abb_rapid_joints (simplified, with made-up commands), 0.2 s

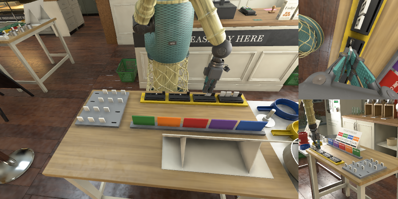R joints 142 -14 36 107 -35 -38 162, 621 151 868, 11 -9 -99, 99 -12 12, 5. Torso joints 543. Base. Camera 1239 -171 1408, -72 -2 -69, 2 100 -6
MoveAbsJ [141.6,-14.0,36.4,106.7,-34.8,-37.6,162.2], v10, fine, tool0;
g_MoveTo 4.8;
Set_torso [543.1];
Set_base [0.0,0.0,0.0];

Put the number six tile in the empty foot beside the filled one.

MoveAbsJ [141.0,-13.9,37.2,106.6,-35.6,-38.0,163.4], v40, fine, tool0;
g_MoveTo 0.0;
